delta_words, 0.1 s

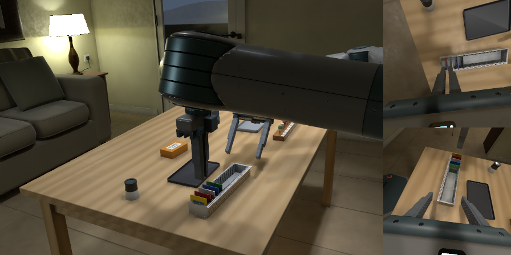R 137 453 1030, -35 72 -61, -89 -4 46, 88. L 2 417 827, 0 100 0, 54 0 84, 10. Camera 1289, -2 33 94, 100 6 0

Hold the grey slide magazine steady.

R left 6 down 10 near 8 tipnear 3 cw 5 L down 19 away 2 tipaway 0 open 1
